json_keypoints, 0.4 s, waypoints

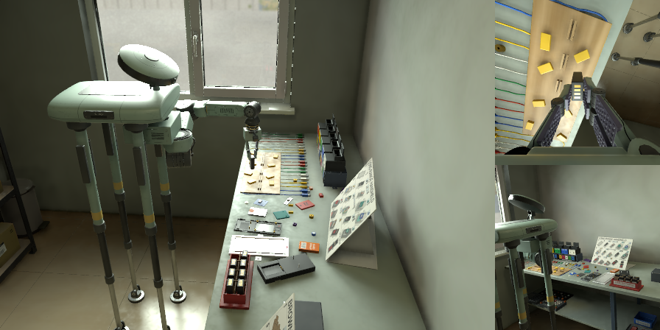R 543 257 913, 0 1 -100, -96 -27 0, 19. Base. Camera 639 -1603 1809, -6 89 -46, 100 6 0
{"arm": {"points": [542.8, 256.2, 1033.3, 562.0, 262.4, 913.3, 524.0, 251.9, 913.2]}, "base": [0.0, 0.0, 0.000]}

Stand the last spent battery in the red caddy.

{"arm": {"points": [538.8, 106.0, 1041.1, 555.2, 109.4, 921.0, 521.2, 102.7, 921.2]}, "base": [0.1, -0.1, 0.000]}
